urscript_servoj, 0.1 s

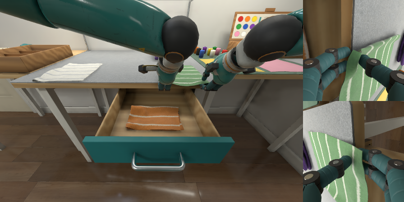R joints 74 65 -75 114 19 -63 -91, 587 -212 795, 73 1 -68, -68 1 -73, 6, tips 0 -11 145, 12 11 147, -12 12 147. L joints 95 24 -88 90 -154 79 101, 588 -46 796, 74 1 -67, 67 0 74, 10, tips 0 15 146, 12 -13 148, -12 -12 147. Torso joints 426. Base. Head 0 35. Camera 190 0 976, 82 0 -57, 0 -100 0
servoj([1.2877, 1.1330, -1.3040, 1.9900, 0.3375, -1.0928, -1.5877]) # right
rq_move(244) # right
set_thumb([0.000, -0.011, 0.145]) # right
set_index([0.012, 0.011, 0.147]) # right
set_middle([-0.012, 0.012, 0.147]) # right
servoj([1.6500, 0.4178, -1.5359, 1.5759, -2.6919, 1.3829, 1.7665]) # left
rq_move(234) # left
set_thumb([0.000, 0.015, 0.146]) # left
set_index([0.012, -0.013, 0.148]) # left
set_middle([-0.012, -0.012, 0.147]) # left
set_torso([0.426])
set_base([0.000, 0.000, 0.0000])
set_head([-0.0001, 0.6121])

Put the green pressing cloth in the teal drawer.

servoj([1.2782, 1.1335, -1.3038, 1.9980, 0.3166, -1.0970, -1.5771]) # right
rq_move(255) # right
set_thumb([0.000, -0.006, 0.145]) # right
set_index([0.012, 0.006, 0.147]) # right
set_middle([-0.012, 0.007, 0.147]) # right
servoj([1.6480, 0.4171, -1.5372, 1.5804, -2.6940, 1.3872, 1.7692]) # left
rq_move(255) # left
set_thumb([0.000, 0.010, 0.146]) # left
set_index([0.012, -0.005, 0.147]) # left
set_middle([-0.012, -0.006, 0.147]) # left
